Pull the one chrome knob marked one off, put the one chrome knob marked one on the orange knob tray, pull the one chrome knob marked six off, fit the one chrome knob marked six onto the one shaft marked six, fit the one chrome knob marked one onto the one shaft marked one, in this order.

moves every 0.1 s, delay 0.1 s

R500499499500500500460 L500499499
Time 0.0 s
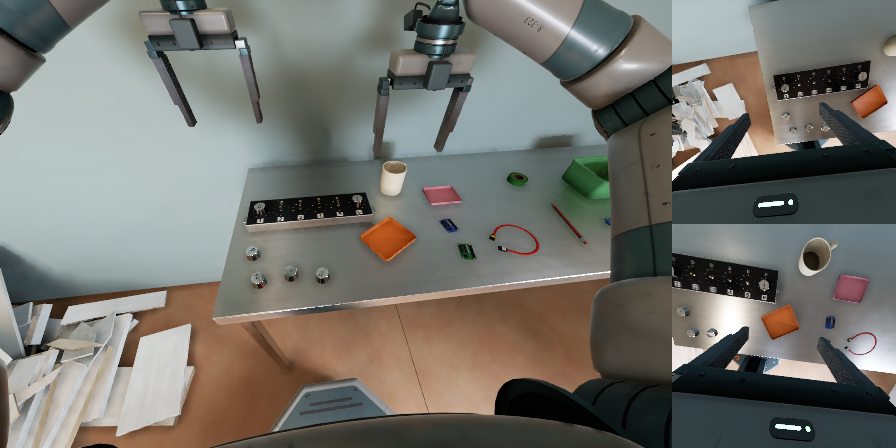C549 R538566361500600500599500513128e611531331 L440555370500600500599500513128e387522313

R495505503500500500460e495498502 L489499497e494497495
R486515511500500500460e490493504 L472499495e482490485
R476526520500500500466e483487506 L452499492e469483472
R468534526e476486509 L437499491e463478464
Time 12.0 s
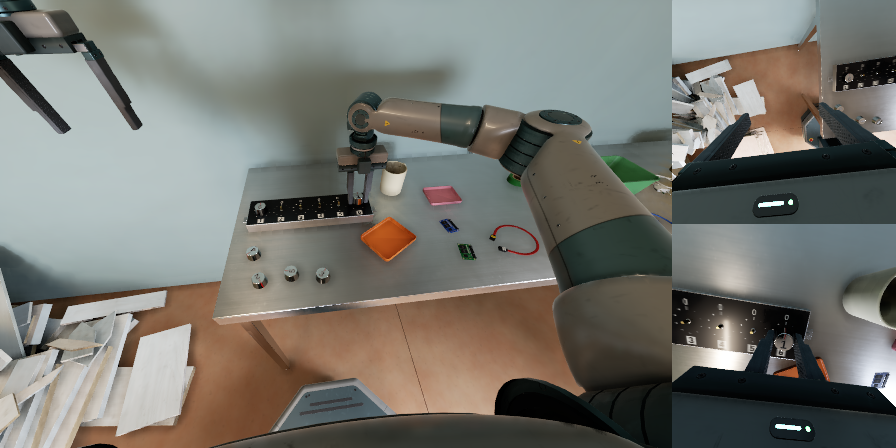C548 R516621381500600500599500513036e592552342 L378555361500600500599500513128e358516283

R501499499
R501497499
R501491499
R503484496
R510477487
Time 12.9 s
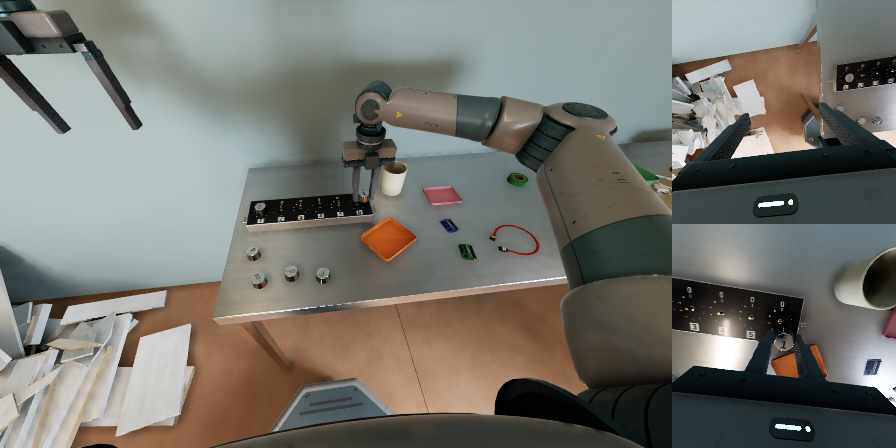C549 R522613373500600501599500513036e603548338 L378555361500600500599500513128e358516283

R541506446
R534520454e539509478
R525531467
R514536480
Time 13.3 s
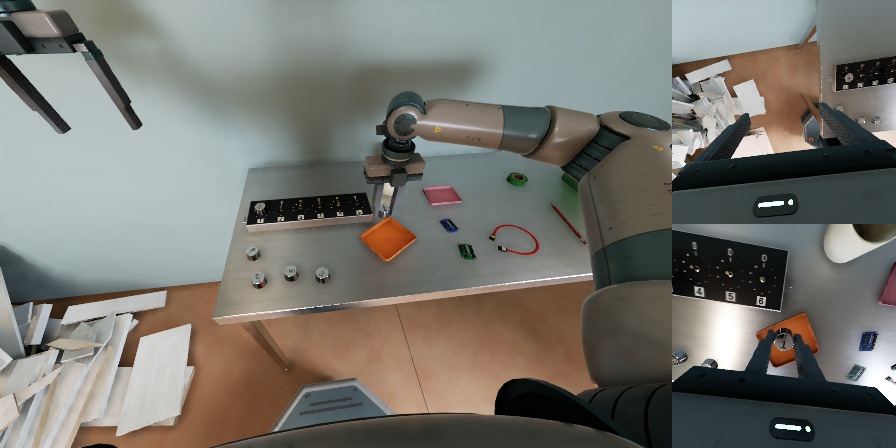C548 R534616357500600501599500513036e617550331 L378554361500600500599500513128e358516284

R506531491
R502519496
hold
hold
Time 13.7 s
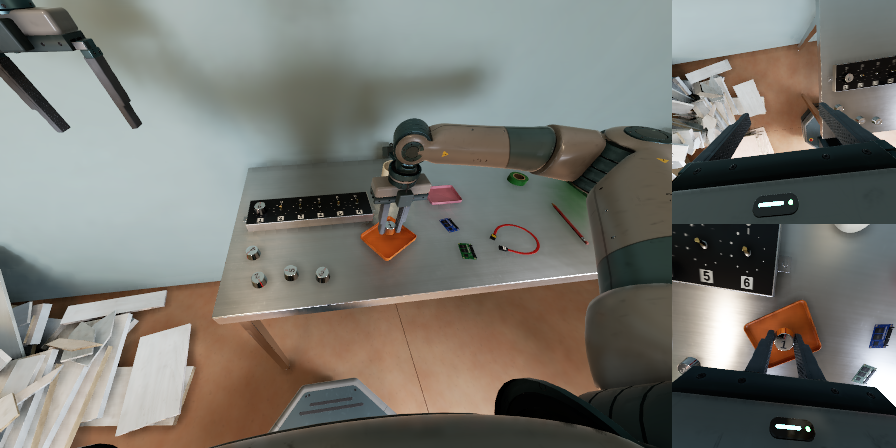C548 R537625353501600500599500513036e618554329 L378554361500600500599500513128e358515283

hold
hold
R500504500
R500509500
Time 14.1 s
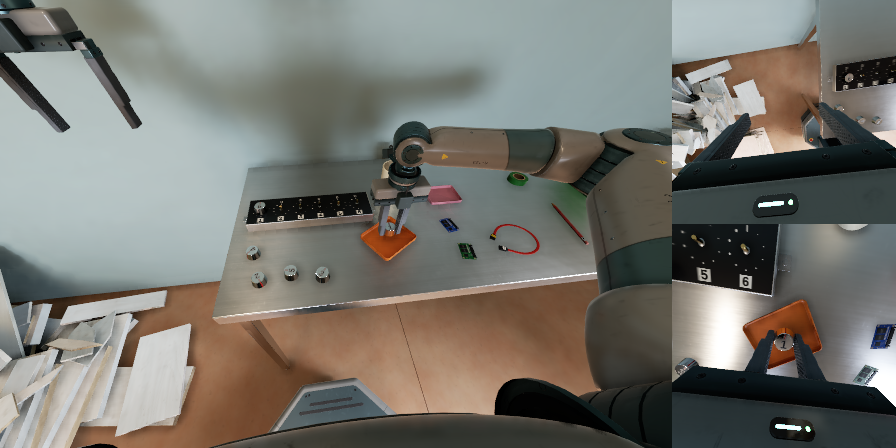C548 R537626353500600500599500513036e618554329 L378554361500600500599500513128e358515283

R500512499
R501511499
R501508499501500501500
R500506499
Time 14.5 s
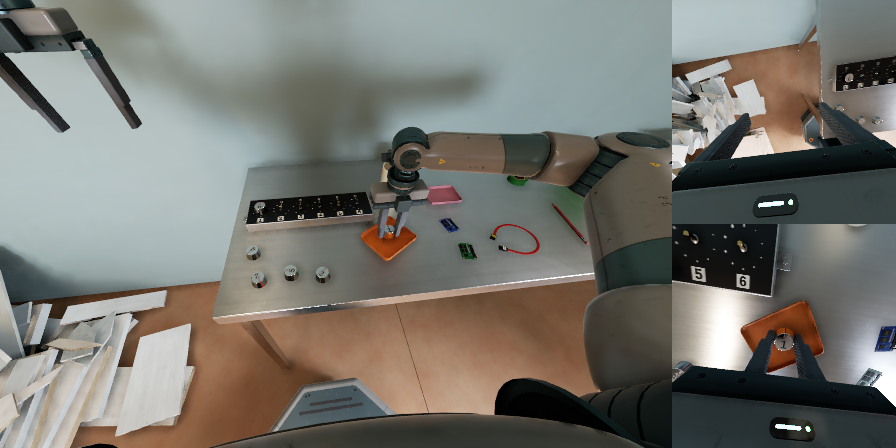C548 R537629353501600500599499513036e618556329 L378554361500600500599500513128e358515283

R500503499
hold
hold
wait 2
R501500499500500500510
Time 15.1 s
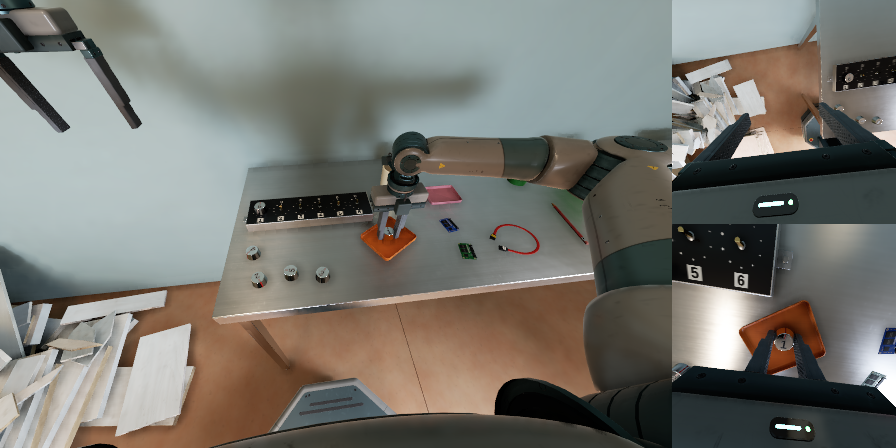C548 R537631353500600500599500513036e618557329 L378554361500600500599500513128e358515283

hold
hold
hold
R500494499
R500485499
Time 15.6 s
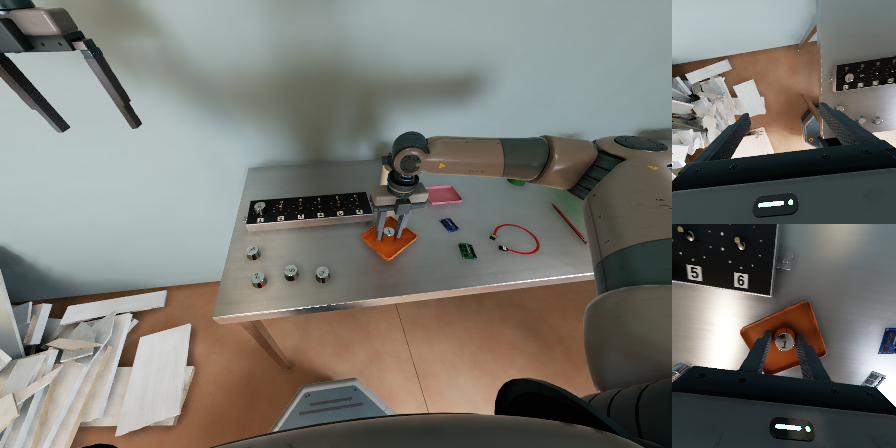C548 R537631353500600500599500513046e619557329 L378554361500600500599500513128e359515283

R499471499
R498459499
R489454502
R472456506
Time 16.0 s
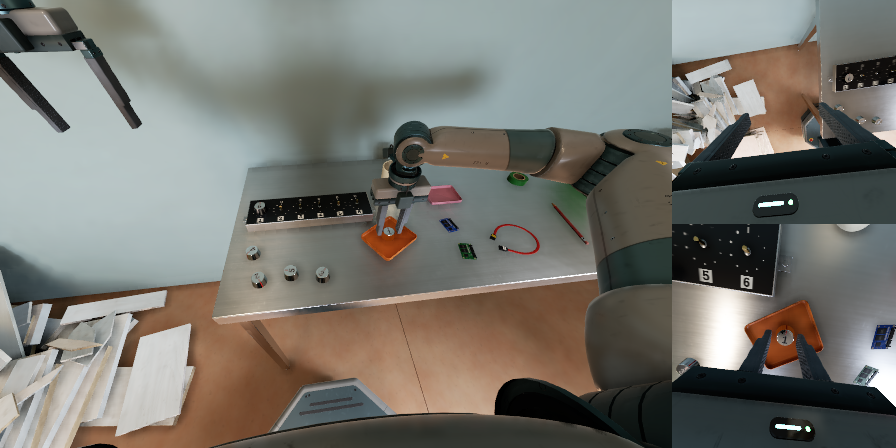C548 R536621353500600500599500513046e618552330 L378554361500600500599500513128e358515283

R453467509e454479526
R439481512
R432491513
R430498513
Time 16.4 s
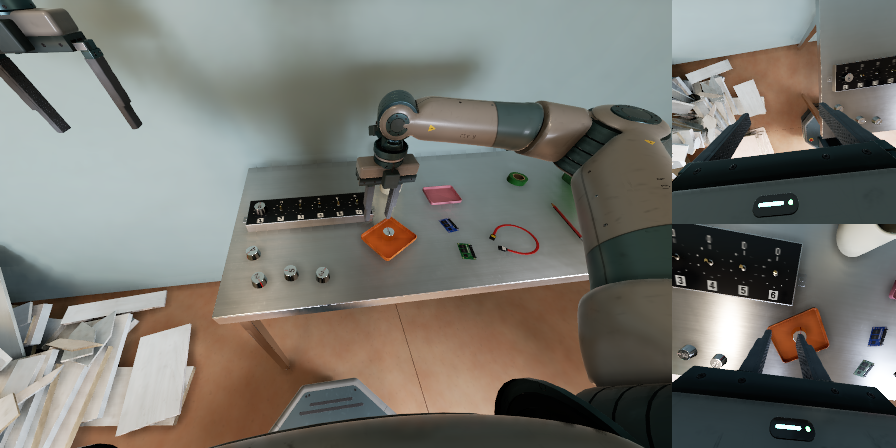C548 R524612356500600500599500513046e607547336 L378554361500600500599500513128e358516283

R430499513
R430499513
R430499514
R429499514
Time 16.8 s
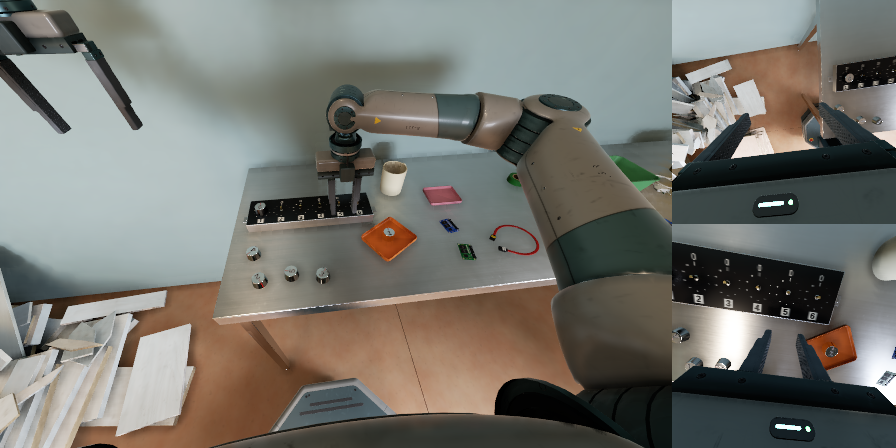C548 R501612360501600499599499513046e584547344 L378555361500600500599500513128e358516283

R429500514
R430500514
R430500514
R430499514
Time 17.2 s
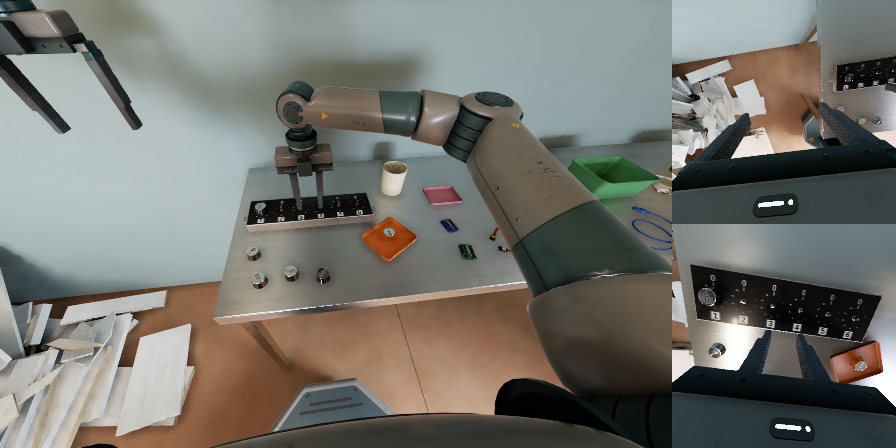C549 R475612366501600499599499513046e554547347 L378555361500600500599500513128e359516283

R431499514
R434499513
R443501512
R455504510
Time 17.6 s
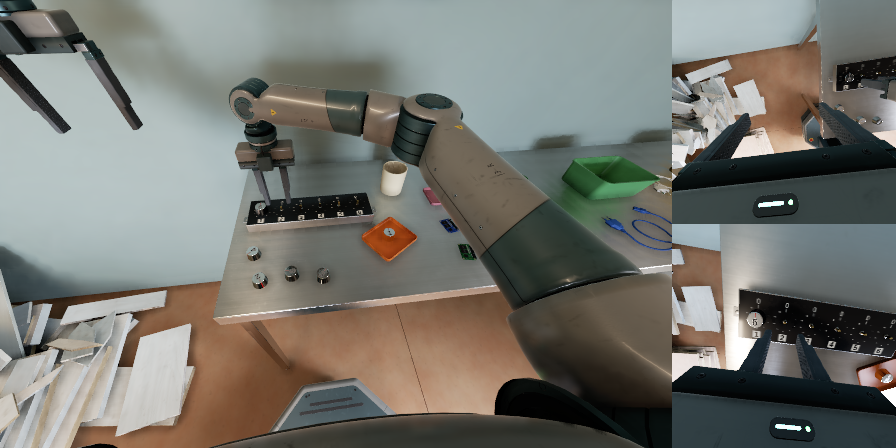C549 R452612370501600499599499513046e530547343 L378555361500600500599500513128e359516283

R470506507
R484505504
R495503502
hold
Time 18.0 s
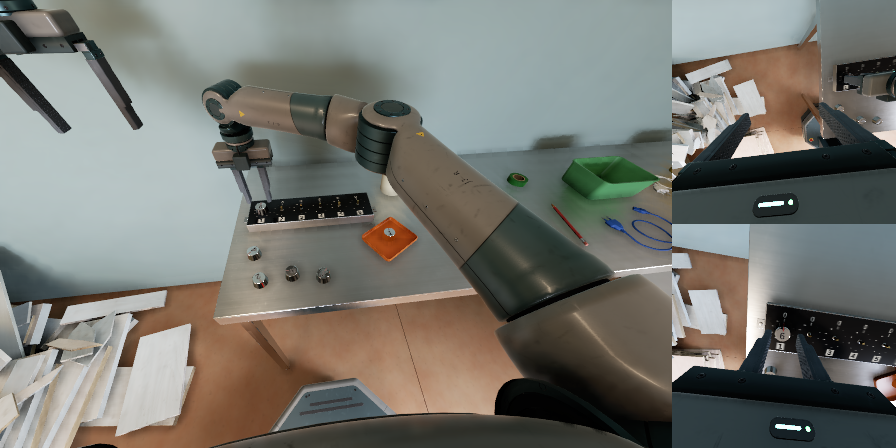C548 R442614372501600499599500513046e521548340 L379555361500600500599500513128e359516283

hold
hold
hold
R502509498500500500508
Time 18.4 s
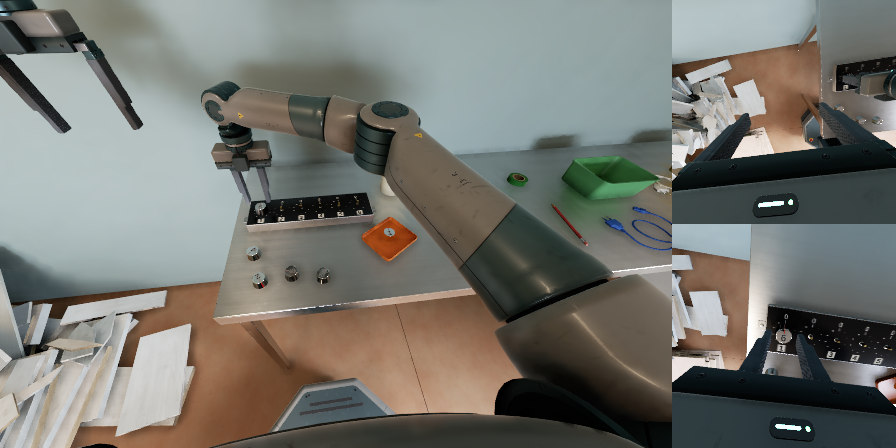C548 R442614373500600500599500513046e521548340 L379555361500600500599500513128e359516283

R503518497
R503525497
R502524497
R501519498
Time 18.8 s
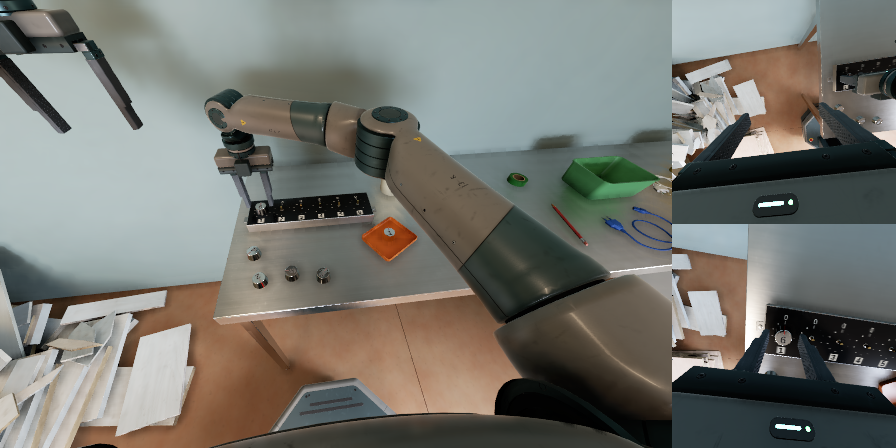C548 R442620372500600500599500513054e521552340 L378555361500600500599500513128e359516283

R501513498
R501508499
hold
hold
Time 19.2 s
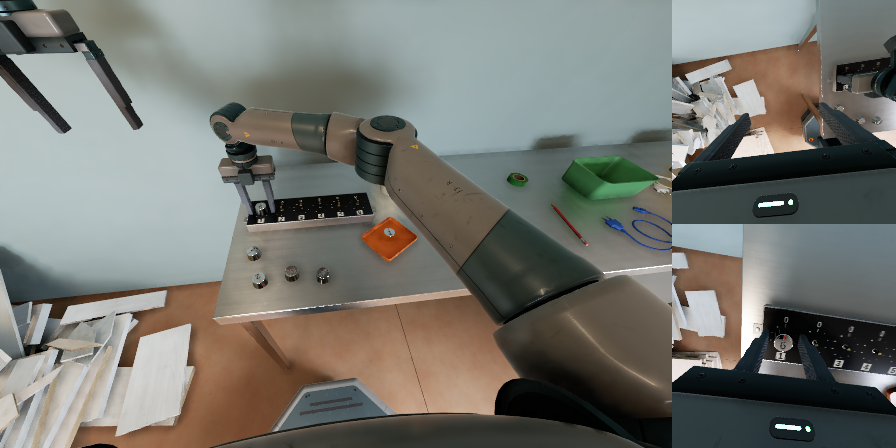C548 R442624372500600500599500513054e521554340 L379555361500600500599500513128e359516283

hold
hold
R501500499500500500460
R501500499500500500460
R501501499500500500460
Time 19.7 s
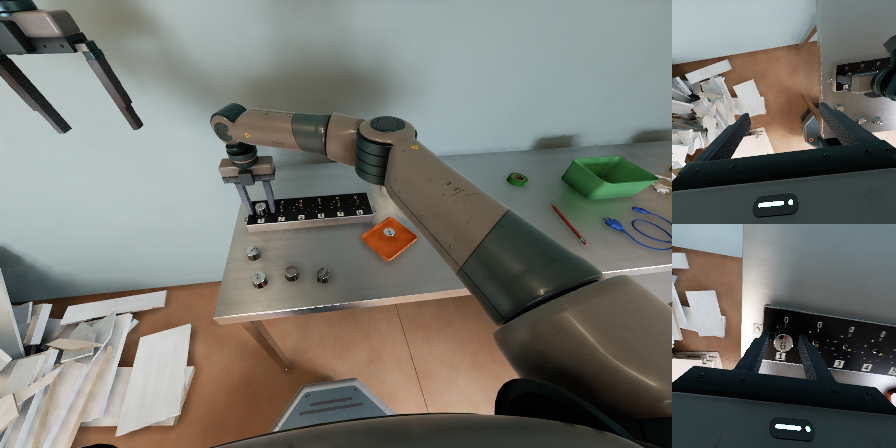C548 R442624372500600500599500513049e521554341 L378555361500600500599500513128e359516283

R502501499500501500490
R502501499500501500490
R502501499500500500490
R502501499500500500500
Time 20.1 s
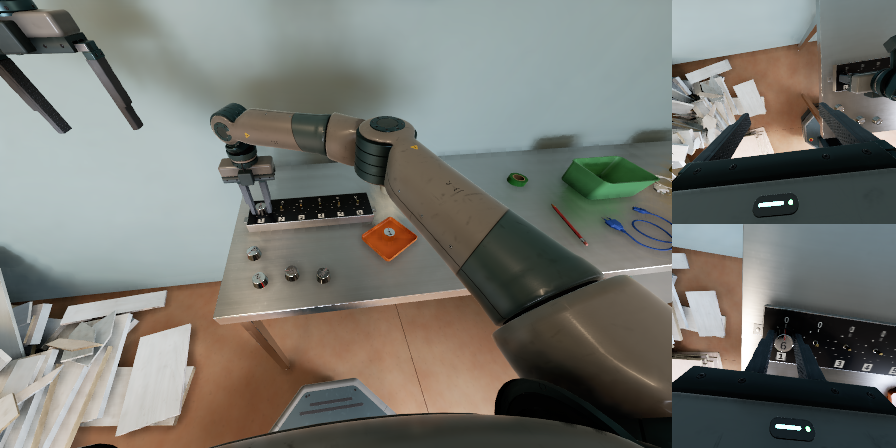C548 R442624372500600500599500512036e521554341 L379555361500600500599500513128e359516283

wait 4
R501498499
R501496499
hold
hold
hold
R501496499500501500500
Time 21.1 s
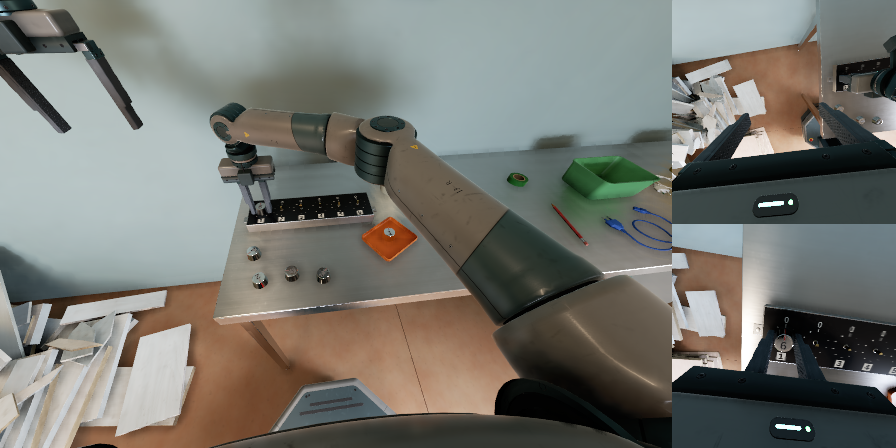C549 R442624372500600500599500512036e521554340 L379555361500600500599500513128e359516283

R501495499500509500500
R501494499500514500500
R501494499501501500500
R501495499501480501500
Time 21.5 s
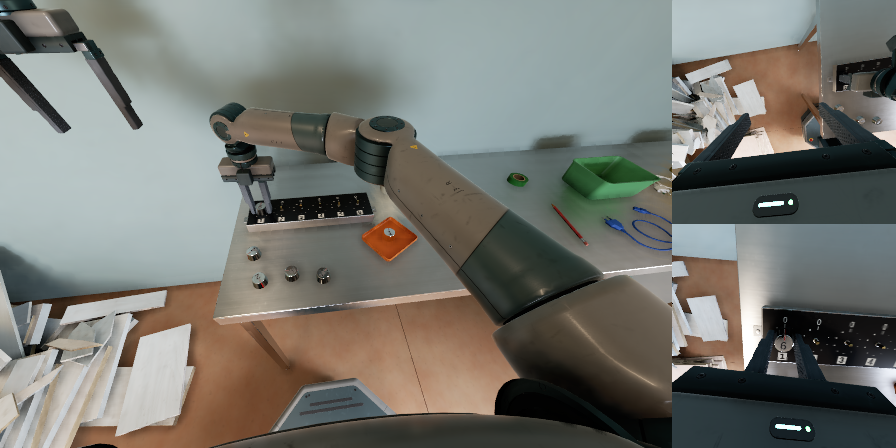C549 R442624372500600499600500504036e521554340 L379555361500600500599500513128e359516283

R501495499501484501500
R501495499500506500500
R501495499500517500500
R501496499500500500500
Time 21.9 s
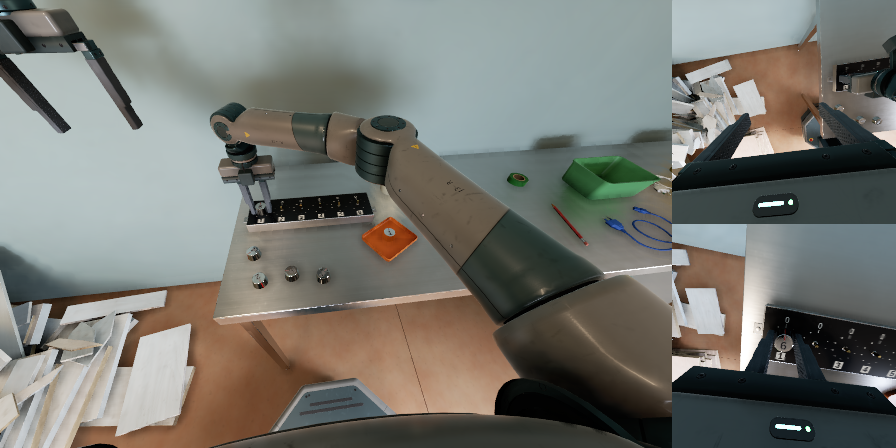C549 R442624372500600500599500511036e522554340 L379555361500600500599500513128e359516283

R501496499500482500500
R501496499500493500500
R501496499500515500500
R501496499501513500500
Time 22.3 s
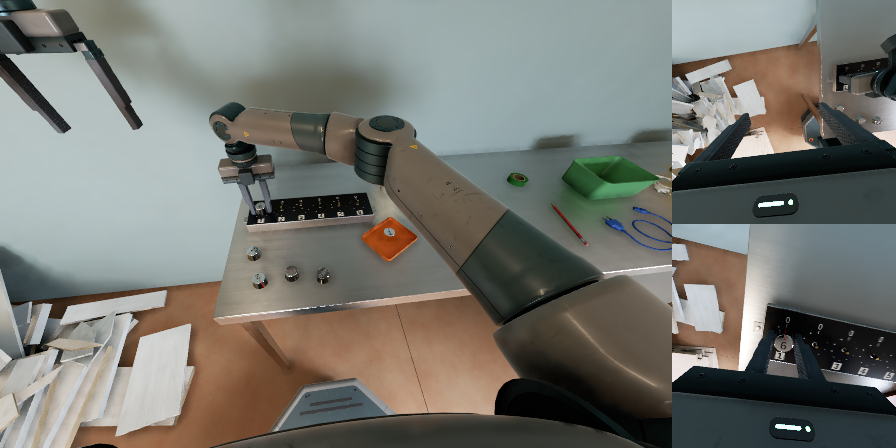C549 R442624372500600499599500517036e521554340 L379555361500600500599500513128e359516283

R501496499501490501500
R501496499501483501500
R501496499500502501500
R501496499500518500500
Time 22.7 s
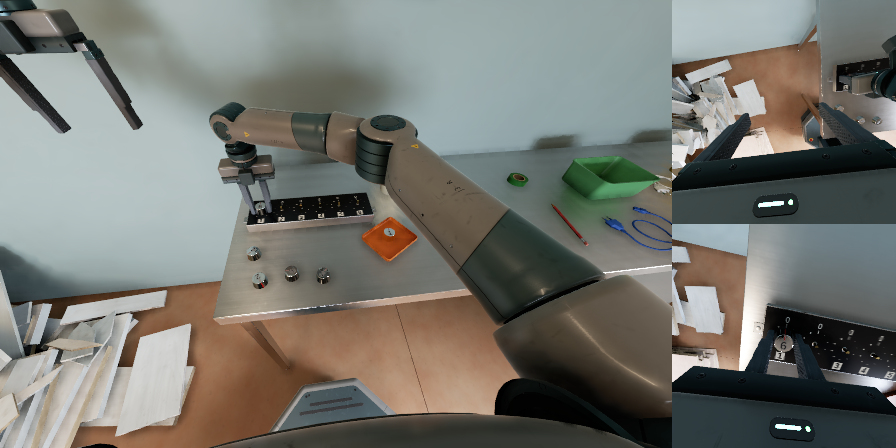C549 R442624372500600500598500519036e522554340 L379555361500600500599500513128e359516283

R501496499500505500500
R501496499500484500500
R501496499500489500500
R501496499500512500500
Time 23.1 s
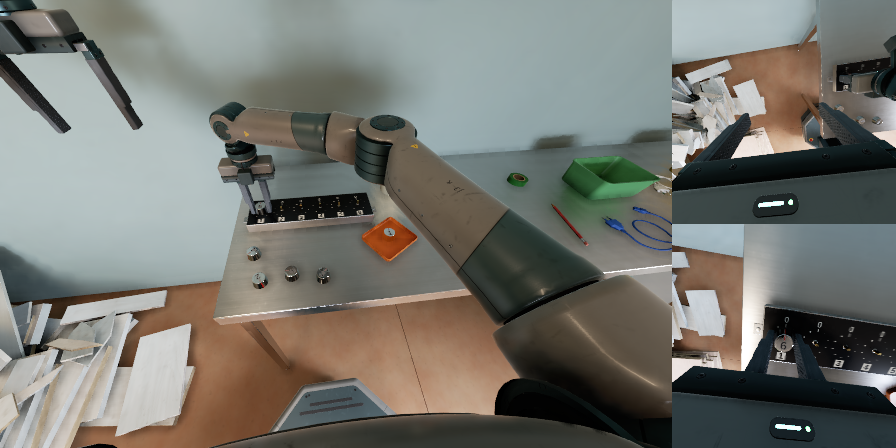C549 R442624372500600500598500517036e521554340 L379555361500600500599500513128e359516283

R501496499501515500500
R501495499501495500500
R501496499501482501500
R501496499500497501500
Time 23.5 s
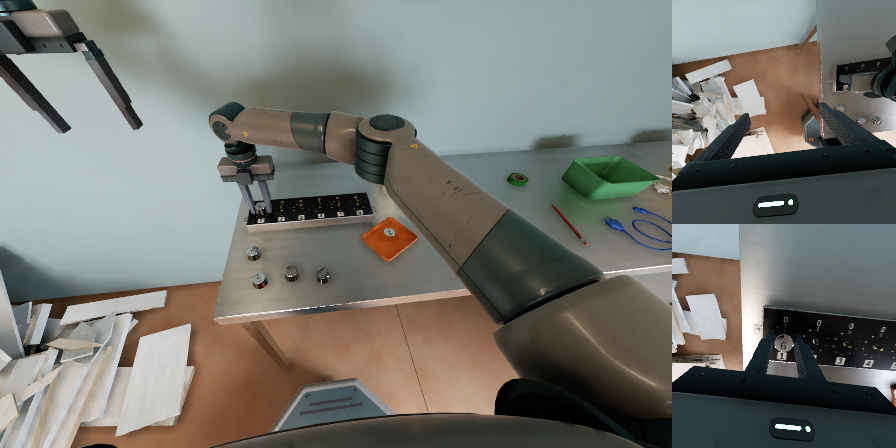C549 R442624372500600500599500513036e521554340 L379555361500600500599500513128e359516283

R501496499500517501500
R501496499500509500500
R501496499500486500500
R501495499500486500500
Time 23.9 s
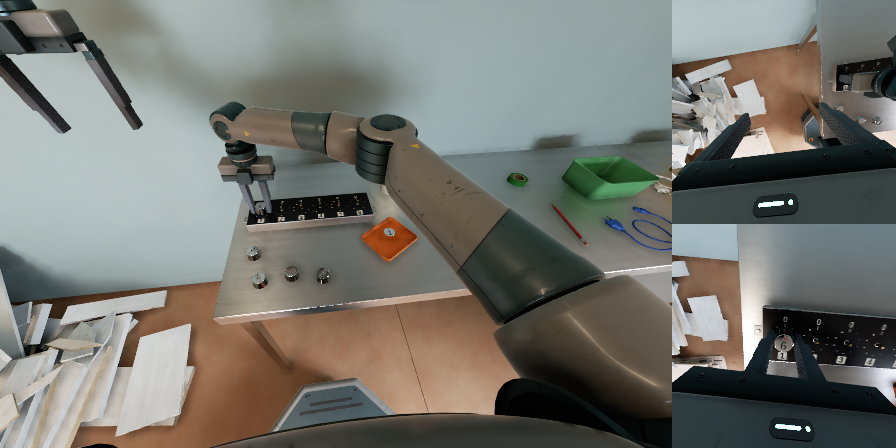C549 R442624372500600500600500508036e521554340 L379555361500600500599500513128e359516283

R501496499500507500500
R501496499501518500500
R501496499501501500500
R501496499501483500500
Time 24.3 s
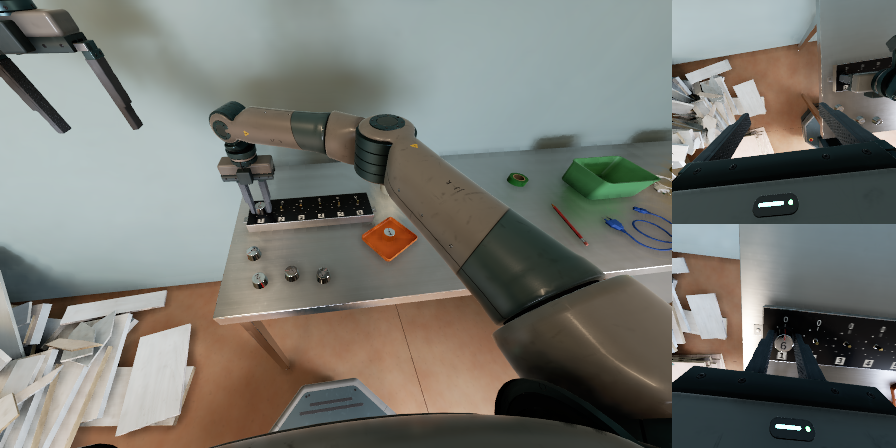C549 R442624372500600500600500507036e521553340 L379555361500600500599500513128e359516283

R501496499500493501500
R501495499500515501500
R501496499500513500500
R501496499500490500500
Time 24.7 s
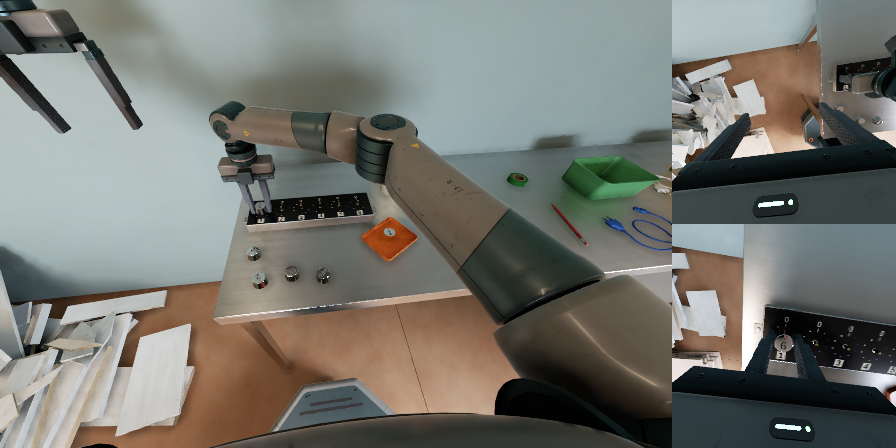C549 R442623372500600500600500508036e522553340 L379555361500600500599500513128e359516283

R501496499500484500500
R501495499500502500500
R501495499501518500500
R501496499501505500500
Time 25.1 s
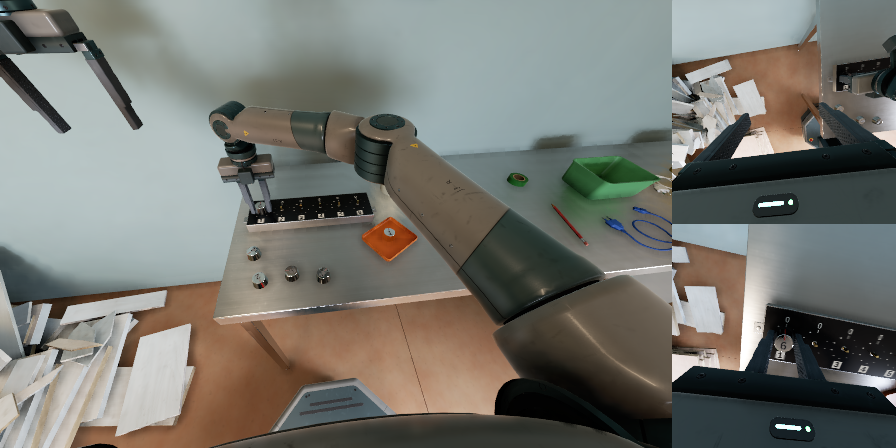C549 R442623372500600499599500513036e521553340 L379555361500600500599500513128e359516283

R501496499501484501500
R501496499500489501500
R501496499500512501500
R501496499500516500500
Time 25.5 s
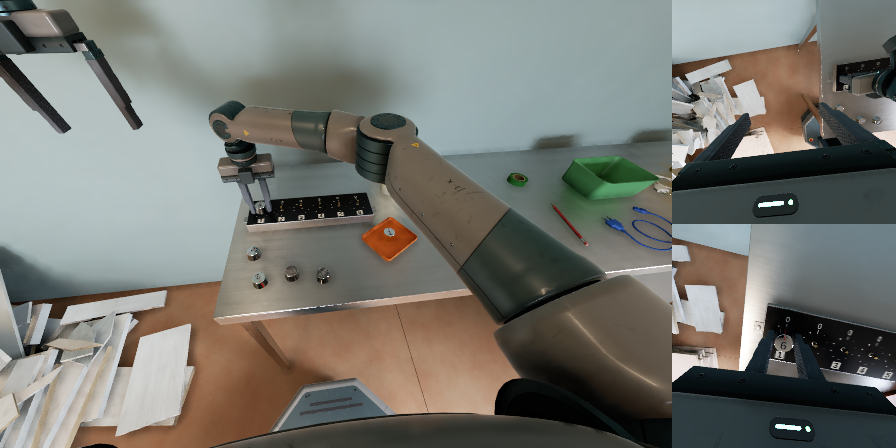C549 R442623372500600500598500518036e522553340 L379555361500600500599500513128e359516283

R501496499500495500500
R501496499500479500500
R501496499500488500500
R501496499501504500500
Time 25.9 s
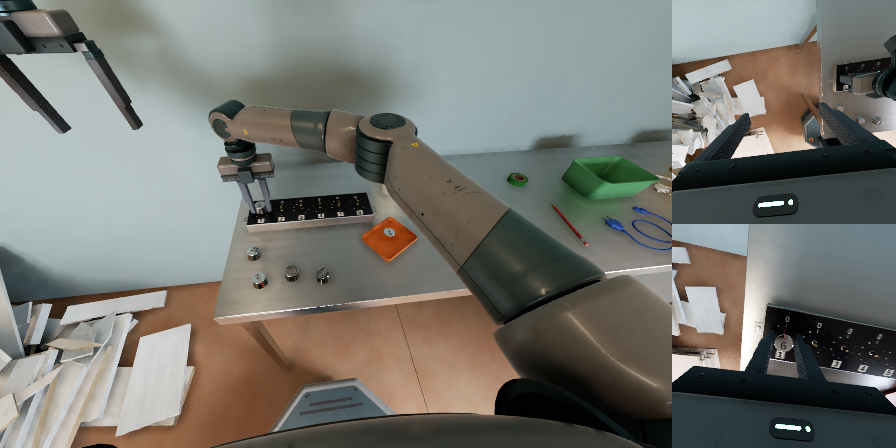C549 R442623372500600500598500521036e521553340 L379555361500600500599500513128e359516283

R501497499501510500500
hold
R501497499
hold
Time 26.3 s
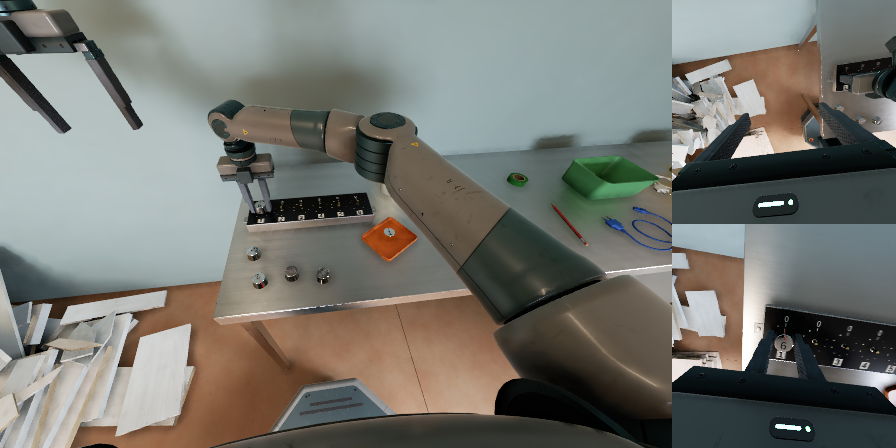C549 R442623372500600500599500513036e521553340 L379555361500600500599500513128e359516283

hold
R501491499
R503484499
R513476500
R528475502
R547481504
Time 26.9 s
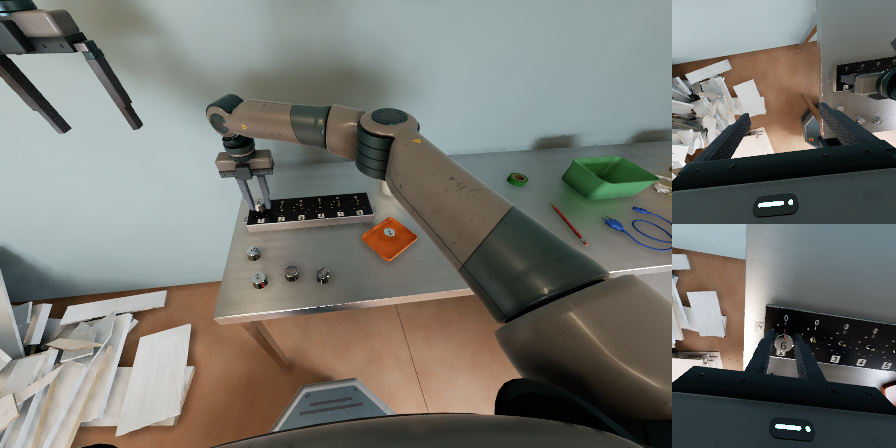C548 R443618372500600501599500513036e525549342 L379555361500600500599500513128e359516283

R562489506
R571495507
R574498508499499500500
R575499507
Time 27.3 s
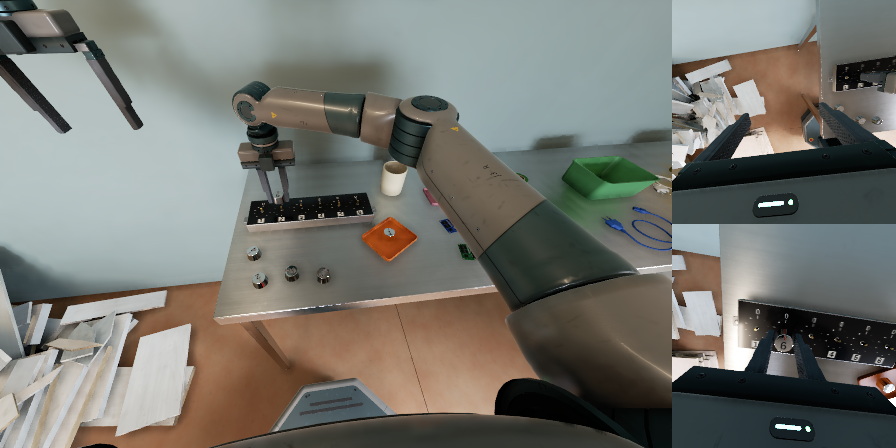C549 R459614374500600501599500513036e541548345 L379555361500600500599500513128e359516283

R575500507
R575500507
R575499507
R574499507499499500500
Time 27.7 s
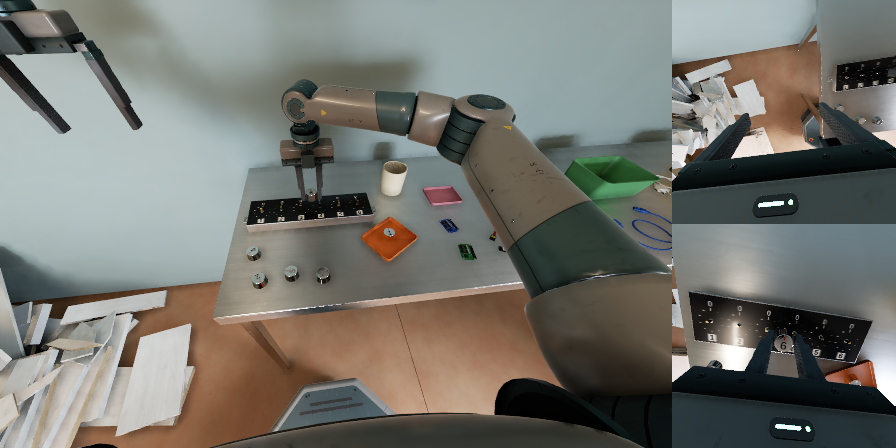C549 R483614377500600501599500514036e564548347 L378555361500600500599500513128e359516283

R571500507
R563503506
R553507505500499499500
R536513503
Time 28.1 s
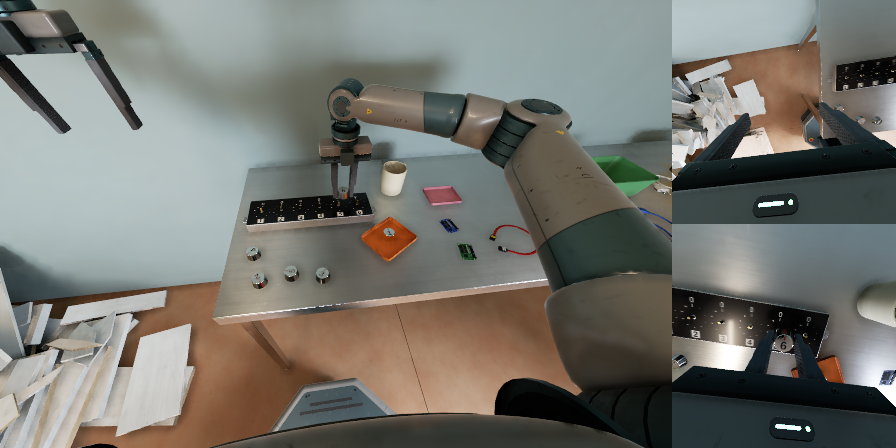C548 R509615380499600500599501515036e588549343 L378555361500600500599500513128e358516283

R520517501
R508514500
hold
hold
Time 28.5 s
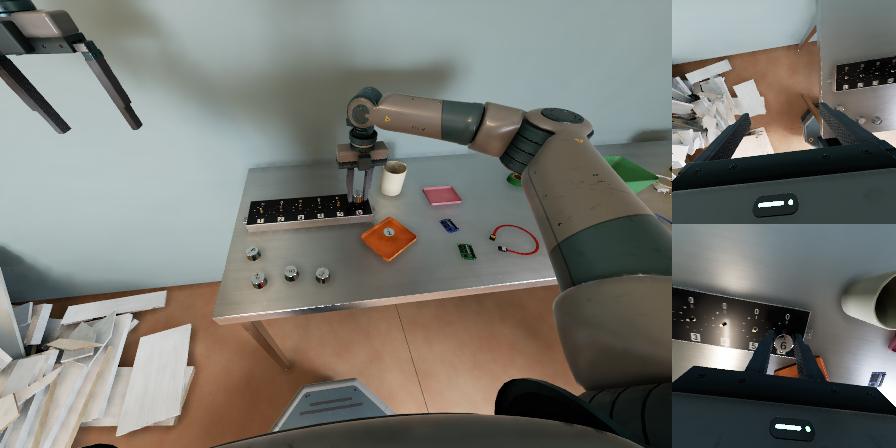C549 R515620381500600500599500515036e591552342 L378555361500600500599500513128e358516283

hold
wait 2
R501500499500501500500
R501502499
R501503499
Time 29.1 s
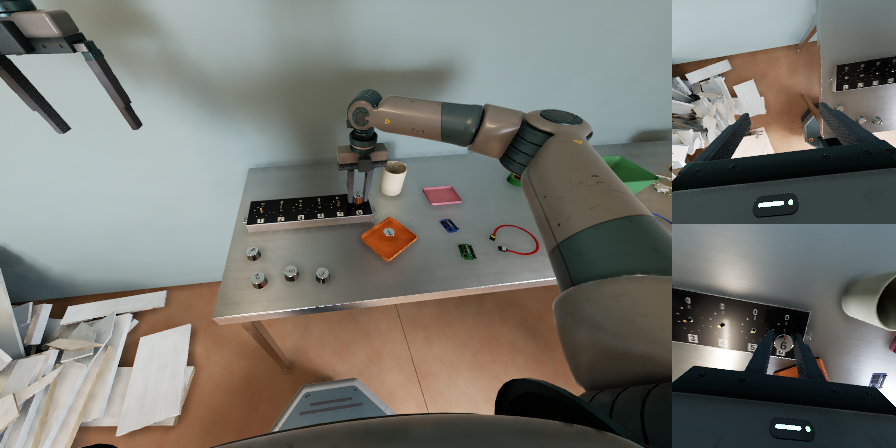C548 R516620381500600500599500515036e592552342 L378555361500600500599500513128e358516283

R501504499
R501505499
R501505499
R501506499
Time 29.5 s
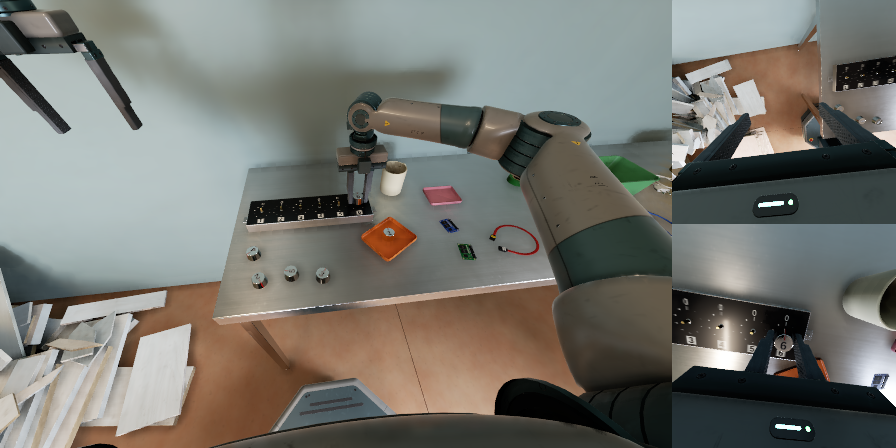C548 R516622382500600501599500514036e592553342 L378555361500600500599500513128e358516283

R501506499
R501507499
R501508499
R501509499
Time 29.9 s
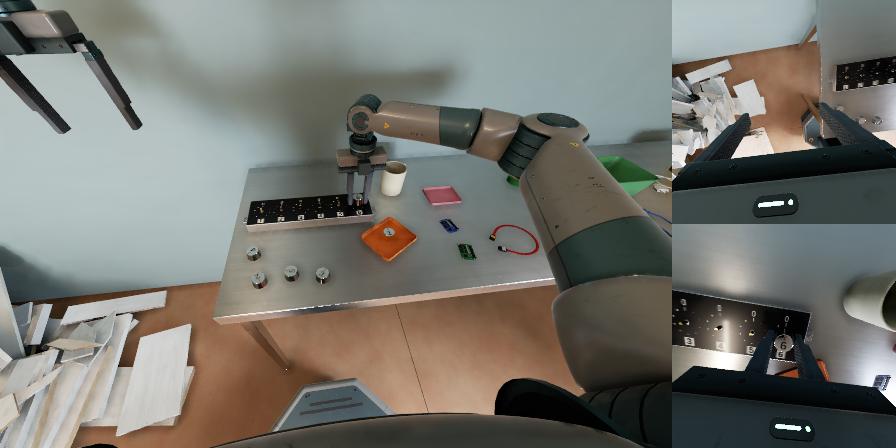C548 R516623382500600501599500514036e592554342 L378555361500600500599500513128e358516283

R501499499
hold
hold
hold
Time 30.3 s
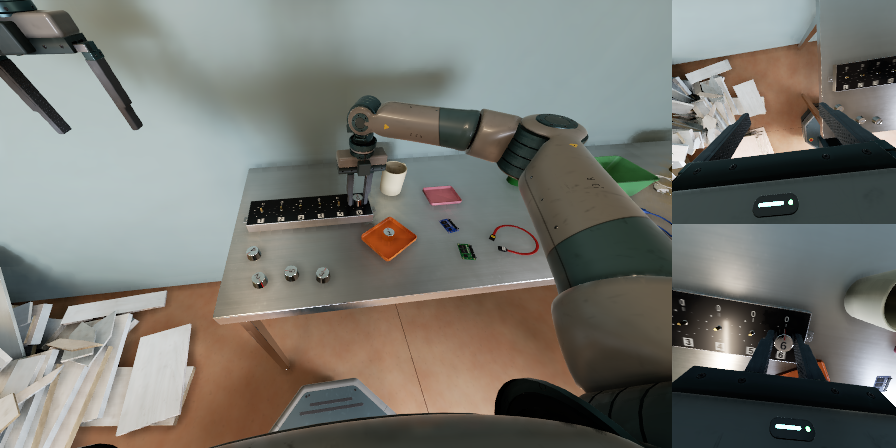C548 R516623382500600500599500514036e591554342 L378555361500600500599500513128e358516283

hold
hold
R501498499500500500510
hold
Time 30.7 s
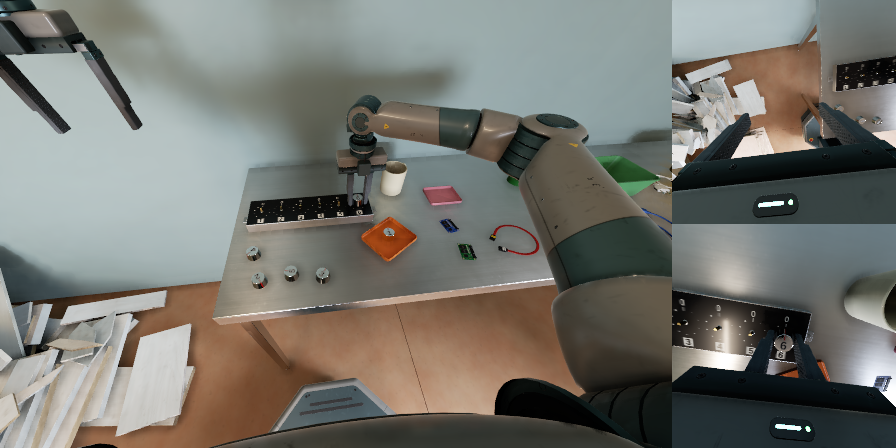C549 R516623381500600500599500514036e591554342 L378555361500600500599500513128e358516283

hold
hold
R501496498
R501490498
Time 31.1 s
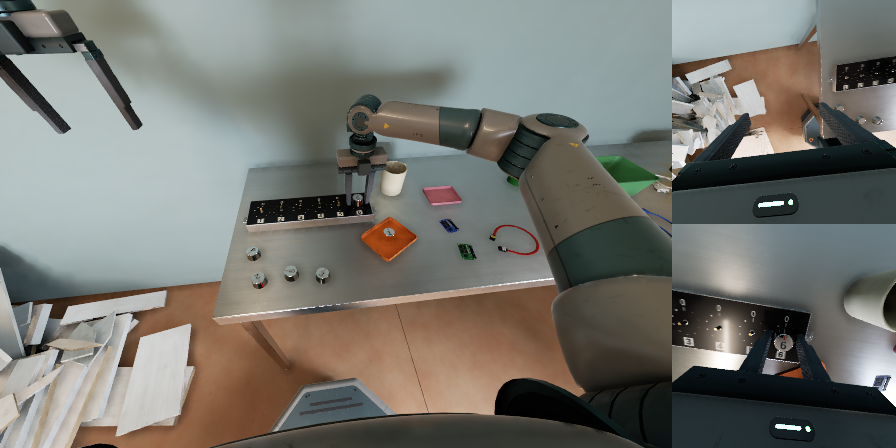C548 R516623382500600500599500514046e591554342 L378555361500600500599500513128e358516283

R501483498
R501479498
R501481498
hold
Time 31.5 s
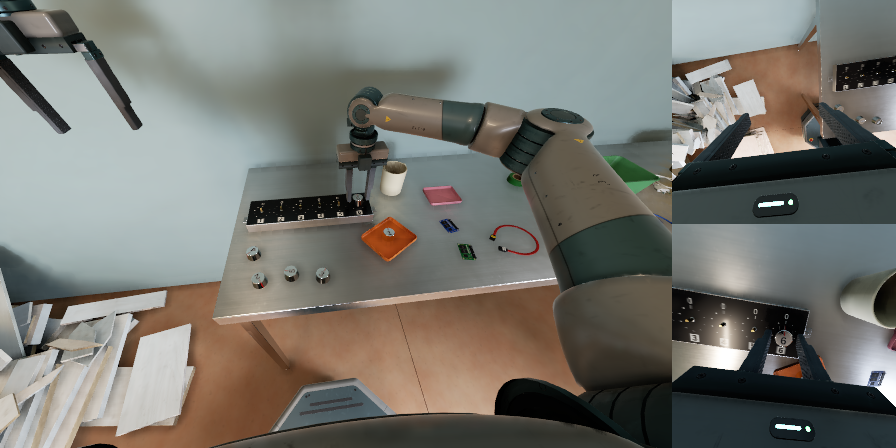C548 R516617381500600500599500514046e592551342 L378555361500600500599500513128e358516283

R501494499
hold
hold
R501499499500500500466
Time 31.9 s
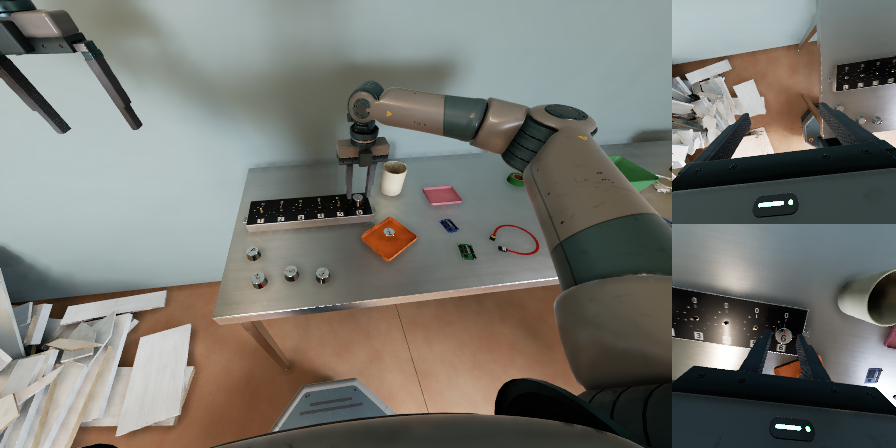C548 R516616381500600500599500514046e592550342 L378555361500600500599500513128e358516283

hold
hold
hold
R501501499
R501504499
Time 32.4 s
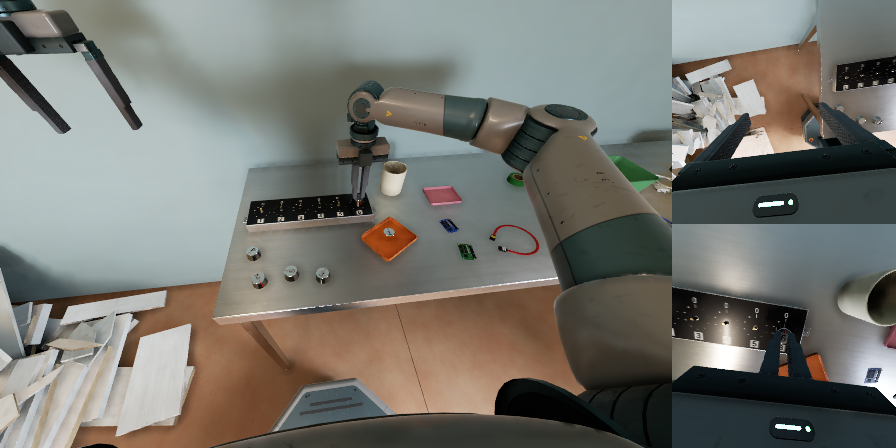C548 R516616381500600500599500514012e592550342 L378555361500600500599500513128e358516283

R501508499
R501510499
R501511499
R501513499
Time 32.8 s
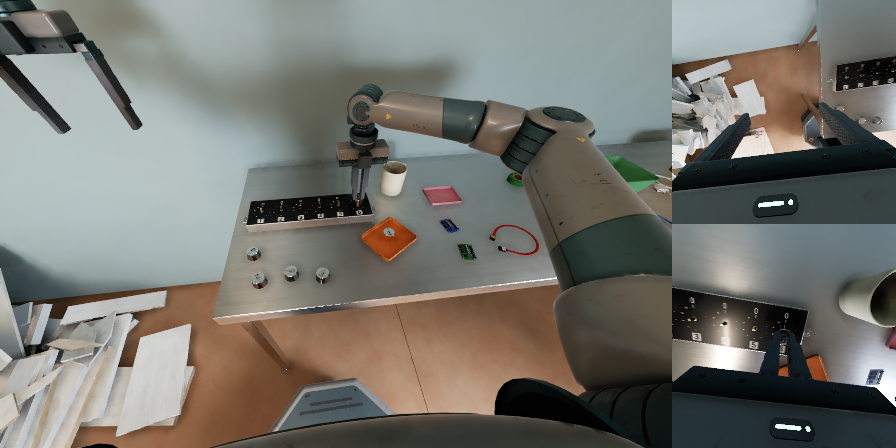C548 R516617381500600500599500514012e592551343 L378555361500600500599500513128e358516284

R501515499
hold
R501509499
R501504499
R501501499
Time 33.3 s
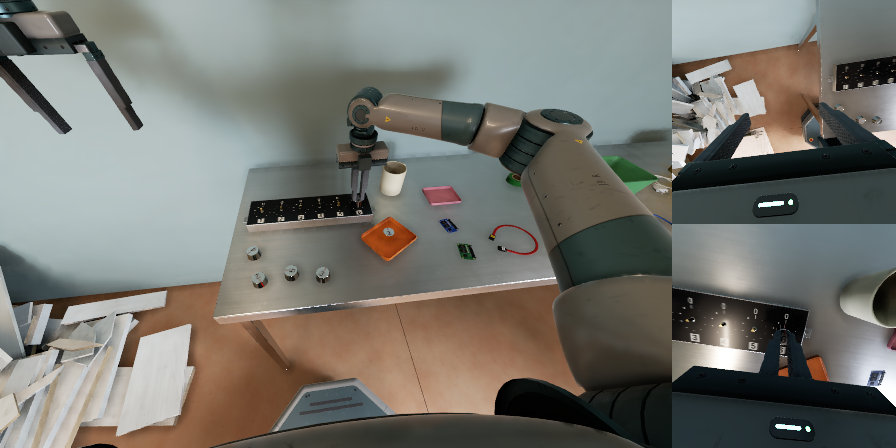C548 R516619382500600501599500514012e591552343 L378555362500600500599500513128e358516284

hold
hold
hold
hold
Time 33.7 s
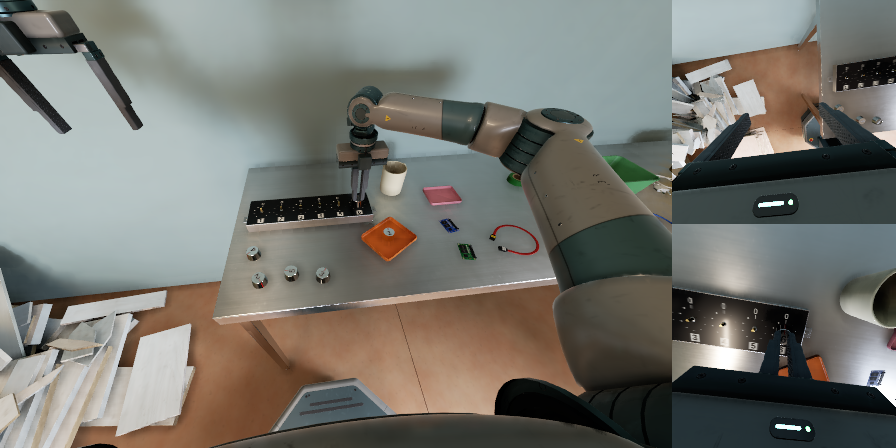C548 R516618381501600500599500514012e592552342 L378555361500600500599500513128e358516283

hold
R501494499500500501540
R502487498500500501540
R508481490500500501527
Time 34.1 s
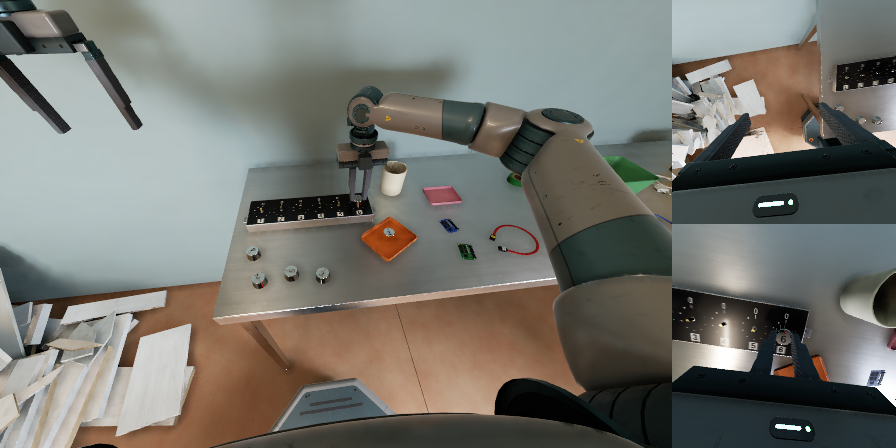C549 R516617381500600500599500514052e592551342 L378555361500600500599500513128e358516283

R515480480
R526486466
R533492456
R538497450500501500500
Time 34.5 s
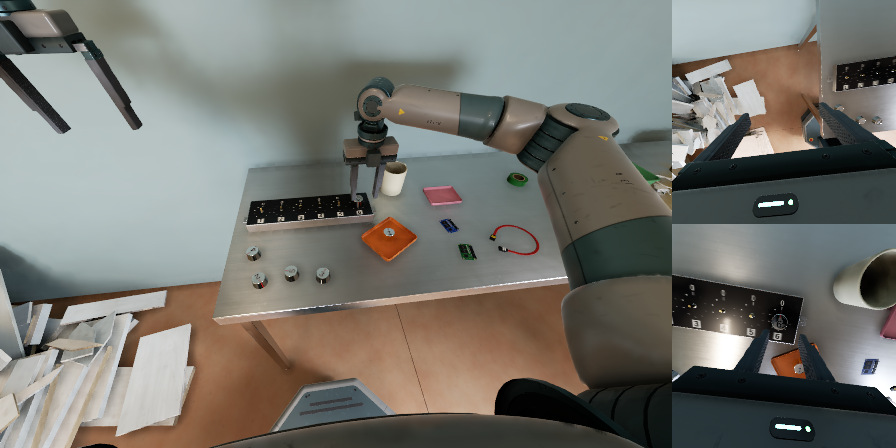C548 R521612374500600500599500514054e597549340 L378555361500600500599500513128e358516283

R538500449e545498477
R535507452e539501478
R530514459499501500500e534508480
R521521471e521514487
